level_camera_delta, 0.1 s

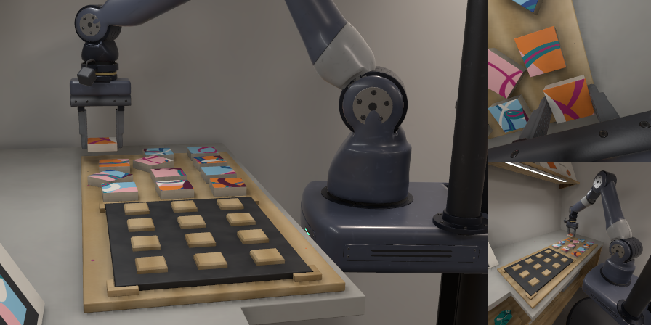R -267 284 1255, 0 100 -1, -98 0 -22, 54. Camera 338, 1 25 97, 100 -2 0

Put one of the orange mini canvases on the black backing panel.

R505480485500500500490
